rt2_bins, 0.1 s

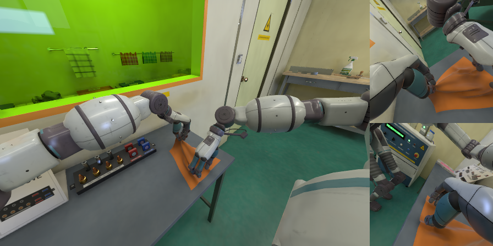R 442 -357 42, 1 15 -99, 0 99 15, 43, tips 21 26 153, 30 89 154, 6 90 155. L 616 -383 106, 0 0 -100, 0 100 0, 0, tips 21 -49 152, 30 -67 154, 6 -66 153. Base. Head -42 32. Camera 230 -60 507, 63 -57 -53, -67 -74 0

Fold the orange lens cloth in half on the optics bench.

0 131 125 130 124 128 128 161 128 128 128 128 128 128 128 128 128 128 128 128 128 128 128 255 128 128 128 128 128 128 128 128 128 128 128 128 128 128
